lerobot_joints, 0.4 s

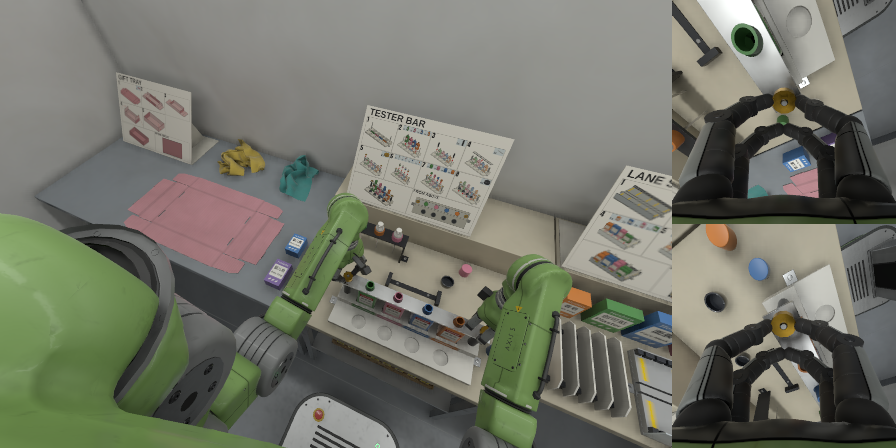R joints 2 -16 48 80 123 144 -33, 451 -208 138, 0 0 -100, -90 44 0, 21, tips 18 -18 146, 18 18 146, -18 6 142, -18 -5 142. L joints -6 -24 65 64 50 -134 23, 455 160 139, 0 0 -100, -85 53 0, 21, tips 18 18 146, 18 -19 146, -18 -6 143, -18 6 143. Torso joints 813. Base. Camera 101 31 852, 55 24 -80, 40 -92 0
{"right_j1.pos": 1.8, "right_j2.pos": -16.4, "right_j3.pos": 47.8, "right_j4.pos": 79.8, "right_j5.pos": 122.8, "right_j6.pos": 144.5, "right_j7.pos": -33.0, "right_grip.pos": 16, "right_thumb_x.pos": 17.6, "right_thumb_y.pos": -18.3, "right_thumb_z.pos": 146.4, "right_index_x.pos": 18.4, "right_index_y.pos": 18.2, "right_index_z.pos": 145.5, "right_middle_x.pos": -18.4, "right_middle_y.pos": 6.2, "right_middle_z.pos": 142.0, "right_ring_x.pos": -18.4, "right_ring_y.pos": -5.2, "right_ring_z.pos": 141.8, "left_j1.pos": -5.7, "left_j2.pos": -23.6, "left_j3.pos": 65.2, "left_j4.pos": 64.0, "left_j5.pos": 49.7, "left_j6.pos": -133.8, "left_j7.pos": 23.2, "left_grip.pos": 16, "left_thumb_x.pos": 18.1, "left_thumb_y.pos": 18.1, "left_thumb_z.pos": 146.4, "left_index_x.pos": 18.4, "left_index_y.pos": -18.6, "left_index_z.pos": 145.9, "left_middle_x.pos": -18.4, "left_middle_y.pos": -6.1, "left_middle_z.pos": 142.6, "left_ring_x.pos": -18.4, "left_ring_y.pos": 6.2, "left_ring_z.pos": 142.6, "t1.pos": 813.0, "forward.pos": 0.0, "left.pos": 0.0, "turn_left.pos": 0.0}

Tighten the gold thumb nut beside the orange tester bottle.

{"right_j1.pos": 3.8, "right_j2.pos": -9.5, "right_j3.pos": 37.7, "right_j4.pos": 85.3, "right_j5.pos": 118.6, "right_j6.pos": 149.5, "right_j7.pos": 13.9, "right_grip.pos": 4, "right_thumb_x.pos": 18.1, "right_thumb_y.pos": -6.3, "right_thumb_z.pos": 141.6, "right_index_x.pos": 18.4, "right_index_y.pos": 4.4, "right_index_z.pos": 139.6, "right_middle_x.pos": -18.4, "right_middle_y.pos": 3.4, "right_middle_z.pos": 140.1, "right_ring_x.pos": -18.4, "right_ring_y.pos": -2.3, "right_ring_z.pos": 140.0, "left_j1.pos": -7.9, "left_j2.pos": -18.1, "left_j3.pos": 57.9, "left_j4.pos": 68.0, "left_j5.pos": 52.3, "left_j6.pos": -137.6, "left_j7.pos": -24.3, "left_grip.pos": 5, "left_thumb_x.pos": 18.1, "left_thumb_y.pos": 9.1, "left_thumb_z.pos": 143.4, "left_index_x.pos": 18.4, "left_index_y.pos": -7.6, "left_index_z.pos": 142.9, "left_middle_x.pos": -18.4, "left_middle_y.pos": -5.2, "left_middle_z.pos": 142.6, "left_ring_x.pos": -18.4, "left_ring_y.pos": 5.2, "left_ring_z.pos": 142.6, "t1.pos": 813.1, "forward.pos": 0.0, "left.pos": -0.1, "turn_left.pos": 0.0}
